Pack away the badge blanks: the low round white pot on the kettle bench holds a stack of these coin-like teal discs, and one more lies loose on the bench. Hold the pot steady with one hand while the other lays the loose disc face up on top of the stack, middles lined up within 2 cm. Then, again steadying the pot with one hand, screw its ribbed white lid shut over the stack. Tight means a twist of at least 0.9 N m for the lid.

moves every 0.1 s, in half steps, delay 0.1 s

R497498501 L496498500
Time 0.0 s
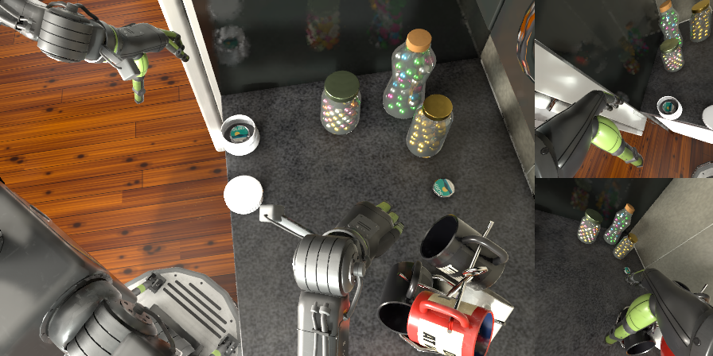C563 R516689313500600501563499578096t515488623i521606624m504606625r487607622l472604602e492680228 L433677391500600499437499422096t515512623i521394624m504394625r487393622l472396602e355647416

hold
L497498501i501500500r500511501l500502501
R496496498 Li502500500m501500500r500542494l502524507
Li502500500m502500500r502563467l506554496
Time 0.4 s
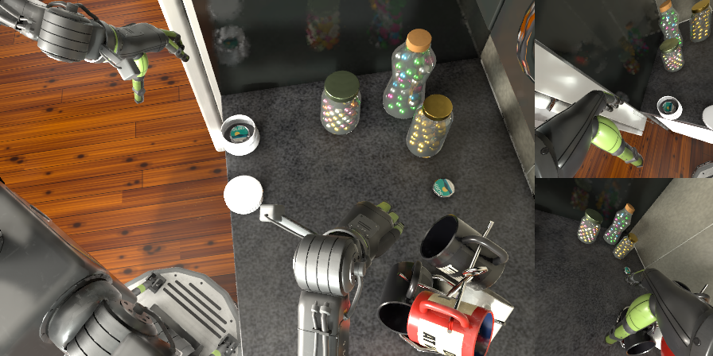C563 R516689313500600501563500578096t515488623i521606624m504606625r487607622l472604602e492680228 L433677391500600499437499422096t515512623i522395624m504394625r487410622l472403606e355647416

Lr503550448l507561468
Lr502523457l505538455
Ll501511465
Ll500500486
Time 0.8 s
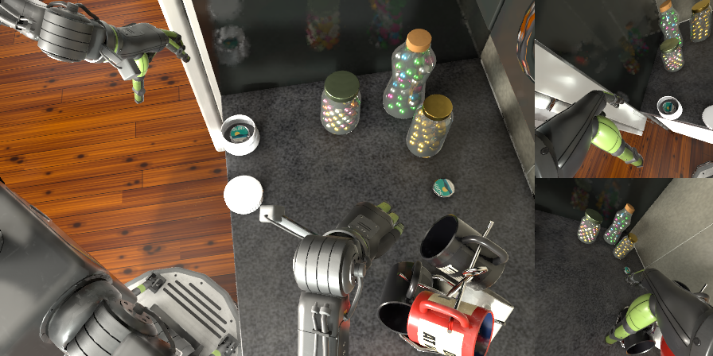C563 R516689312500600501563499578096t515488623i521606624m504606625r487607622l472604602e492680228 L433677391500600499437499422096t515512623i523394624m506394625r490460572l479463570e355647416

Lr500500498l501500497
Rm500498500 Lr500500498l501500498
Ri498500500m500481499r500489501l500498501 Lr500500498
Ri496500500m500456485r500458494l502476507 Lr500500498
Ri495500500m502445462r502437467l506446496 Ll500500499
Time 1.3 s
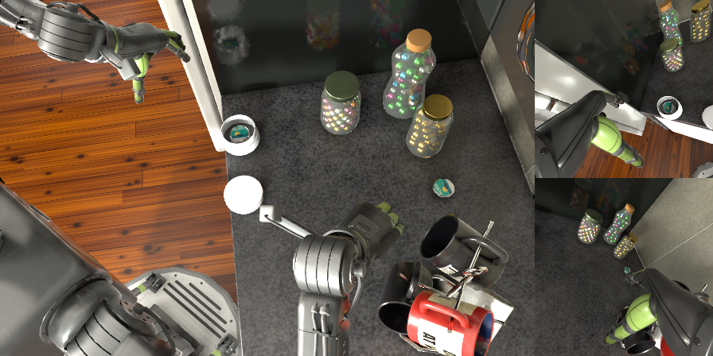C563 R516689313500600501563499578096t515488623i520606624m504594625r487599622l472602603e492680228 L433677391500600499437499422096t515512623i523394624m506394625r490461568l479462561e355647416

Rm502459456r503450448l507439468 Lr500500499
Ri498500500m502483469l505462455 Lr500499499l500499499
Rl501489465
Rm500499494l500500486 Lr500499499
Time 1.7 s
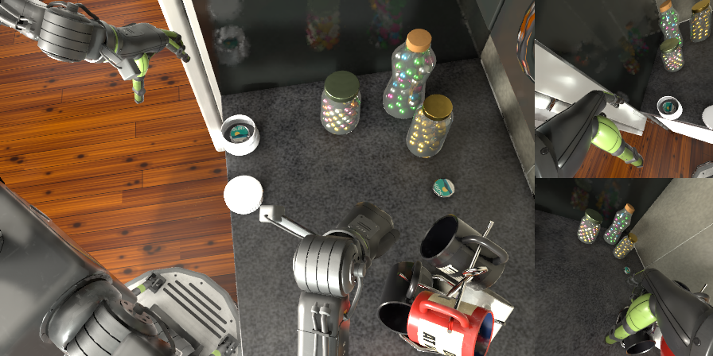C563 R516689312500600501563499578071t515488623i516604624m506544581r490540575l479538577e492680228 L433677391500600499437499422096t515512623i523394624m506394625r490461567l479462560e355647416

R497498501t500501500i500499500m500500496r500500495l500501494
R497500510500502500500t500512501i500489501
R498504521498504499500t500514501i500488501
R501508537497510496500t500515501i500486501 L496502500499500497500
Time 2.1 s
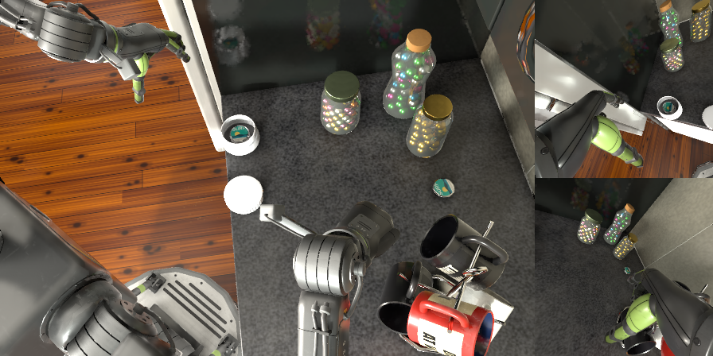C563 R517690314500600501564500577061t515495624i516598625m506544575r490540567l478539560e491674227 L433677391500600499437499422096t515512623i523394624m506394625r490460566l479461560e355647416

R504512556497514496500t500506501i500493501m500500499l500500499e490362515 L497508501497498494500
R505518575497518496500t500504500e496352554 L498522504494496486500
R508526595496520495500t500510500i500492500r500501499e504360598 L500540509488496475500
R517530600496522495500t501521499i501481499m500500497r500500497l501501498e509390623 L501556512481494467500
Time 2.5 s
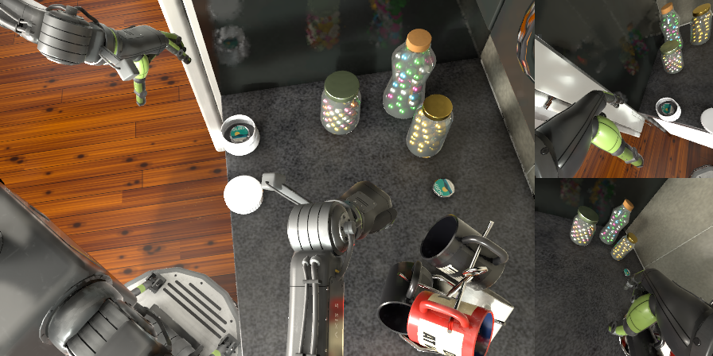C563 R518693324502600498571500571047t515504625i516589626m506544574r490540566l478539559e490650232 L433680391505600497438501421096t515512623i523394624m506394625r490460566l479461560e353649417

R532534592496522495500t500499500i500501500m500500501r500501500l501500500e514432626 L501570514477490458500
R552538571497522494500i499507500m500500501r500500501 L502580513476488453500
R573540551498520495500 L502584508475490450500
R588542534497518496500 L503584506476490448500
